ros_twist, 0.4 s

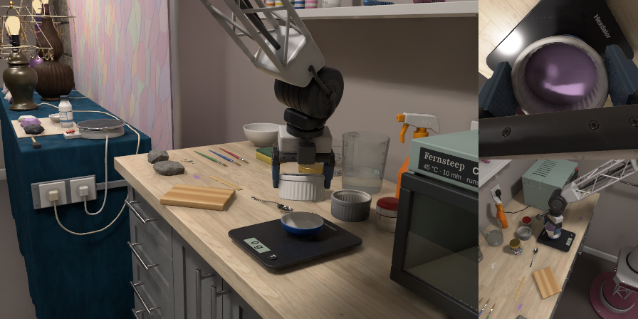R 658 234 1035, 10 18 -98, 87 -49 0, 89. Camera 132 -453 1319, 47 84 -28, 87 -49 1

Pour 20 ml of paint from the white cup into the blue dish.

twist: {linear: {x: -0.046, y: -0.098, z: -0.027}, angular: {x: -0.26, y: 0.16, z: -0.11}}
gripper: {position: 0.079}
